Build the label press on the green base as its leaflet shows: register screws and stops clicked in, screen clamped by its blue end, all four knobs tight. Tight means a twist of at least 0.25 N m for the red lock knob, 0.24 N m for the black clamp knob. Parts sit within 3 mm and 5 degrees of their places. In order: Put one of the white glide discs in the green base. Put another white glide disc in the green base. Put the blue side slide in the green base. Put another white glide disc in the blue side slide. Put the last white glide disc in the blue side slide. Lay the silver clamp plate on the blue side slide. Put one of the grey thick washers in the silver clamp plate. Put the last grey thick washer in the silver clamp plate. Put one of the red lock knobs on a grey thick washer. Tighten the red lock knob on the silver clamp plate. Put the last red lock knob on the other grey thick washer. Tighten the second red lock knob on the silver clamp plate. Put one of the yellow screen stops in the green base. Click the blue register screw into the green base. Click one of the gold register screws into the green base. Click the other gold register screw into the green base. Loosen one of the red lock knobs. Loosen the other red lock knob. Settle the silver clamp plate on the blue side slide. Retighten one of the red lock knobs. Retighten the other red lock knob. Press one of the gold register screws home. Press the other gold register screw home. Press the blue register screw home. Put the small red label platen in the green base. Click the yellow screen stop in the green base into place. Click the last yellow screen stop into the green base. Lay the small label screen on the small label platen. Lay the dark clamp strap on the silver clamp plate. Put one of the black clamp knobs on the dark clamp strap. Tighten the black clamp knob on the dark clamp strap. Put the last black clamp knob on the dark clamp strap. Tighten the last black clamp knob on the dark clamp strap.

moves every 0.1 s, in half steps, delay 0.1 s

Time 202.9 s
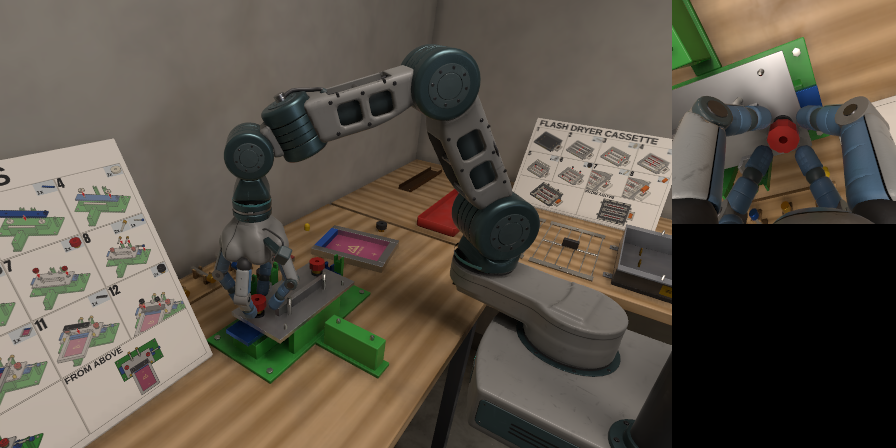C526 R470611400500600500400500506041t500470657i530500657m500530657r470500657e536520411

R500500500500386500500
R500500500500386500500
R500500500498386499500
R500500500500386500500
R500500500500386500500
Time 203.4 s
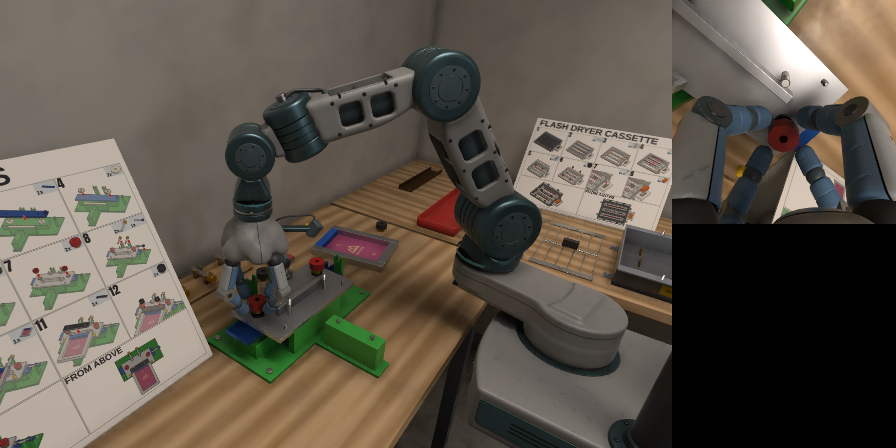C526 R470611400500600500445500416041t500470657i530500657m500530657r470500657e537521412

R501500498500386500500
R502500501500386500500e503510507
R501502503500386500500
R502502501500408500500t500504500i496500500m500495500r505500500
R499502497500452500500
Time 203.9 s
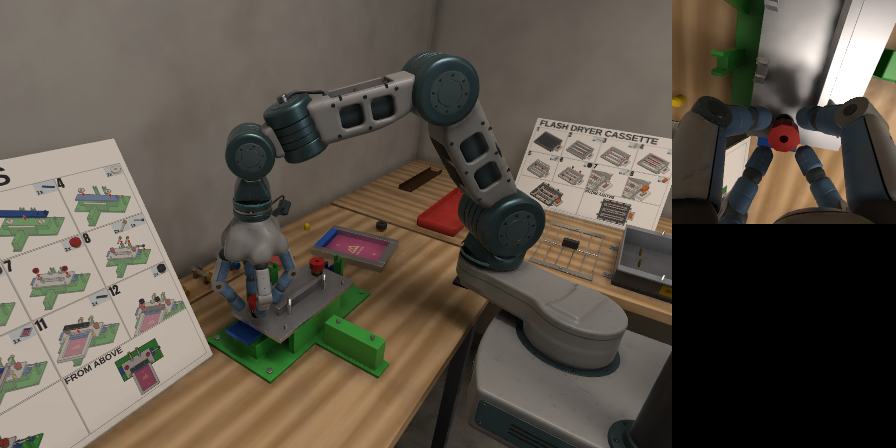C526 R470611400500600500546500411041t500470657i529500657m500530657r470500657e537523413

Rt500504500i495500500m500495500r505500500
Rt500504500i495500500m500495500r505500500
Rt500504500i496500500m500495500r505500500
Rt500499500i501500500m500495500r502500500
Rt500502499i495500498m500496498r504500498
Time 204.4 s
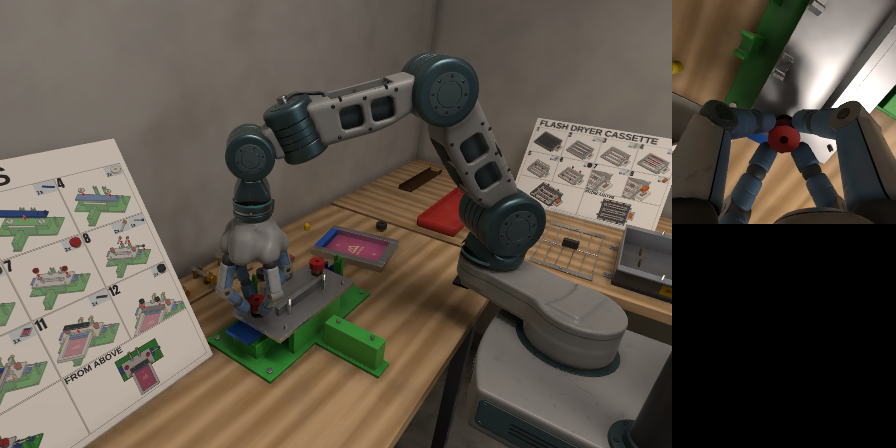C526 R470611400500600500564500423029t500476658i524500658m500523658r476500658e537523413

Rt500508496i487500494m500488494r512500494
Rt500511495i483500492m500486492r515500492
Ri485500493
R499498502500520500500t500510496i483500492m500485492r516500492
R500498500500564500500t500511495i481500491m500483491r518500491
R500498500500600500500m500482491
